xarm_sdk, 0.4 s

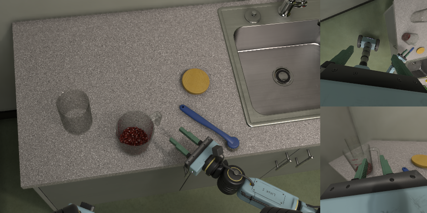R 310 -465 1049, 92 -37 -10, -37 -93 5, 35. L 419 -41 1467, 0 0 -100, 0 -100 0, 110. Camera 318 -11 2311, 6 -38 -92, -93 -35 9
right.set_servo_cartesian([310.4, -464.6, 1049.2, 154.2, -83.4, 3.9])
right.set_gripper_position(274)
left.set_servo_cartesian([419.4, -40.6, 1466.6, 180.0, 0.0, 0.1])
left.set_gripper_position(850)

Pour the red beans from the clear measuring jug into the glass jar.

right.set_servo_cartesian([326.5, -475.8, 1023.4, 181.3, -80.0, -33.4])
left.set_servo_cartesian([419.7, -40.8, 1466.6, 180.0, 0.0, 0.1])
